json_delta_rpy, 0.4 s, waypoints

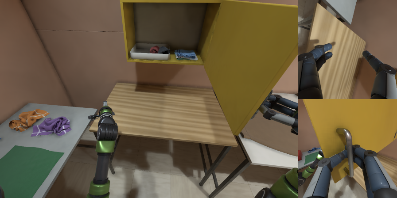R 445 -267 1231, 60 80 0, 80 -60 0, 0, tips 0 0 142, 12 2 145, -12 2 145. L 631 338 921, 67 41 -62, 62 16 77, 76, tips 0 47 146, 12 -45 147, -12 -45 147. Base. Head 7 39. Camera 119 10 1475, 77 10 -63, 13 -99 0

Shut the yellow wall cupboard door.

{"right": {"position": {"x": -1.6, "y": 19.0, "z": -0.6}, "rotation": {"roll": 0.0, "pitch": 0.0, "yaw": 1.0}, "thumb": {"thumb_x": 0.0, "thumb_y": 17.6, "thumb_z": -11.5}, "index": {"index_x": 0.0, "index_y": -15.7, "index_z": -8.6}, "middle": {"middle_x": 0.0, "middle_y": -15.5, "middle_z": -9.5}}, "left": {"position": {"x": -0.1, "y": 0.2, "z": 0.4}, "thumb": {"thumb_x": 0.0, "thumb_y": -0.5, "thumb_z": 0.0}, "index": {"index_x": 0.0, "index_y": -0.1, "index_z": 0.0}, "middle": {"middle_x": 0.0, "middle_y": -0.4, "middle_z": 0.0}}}
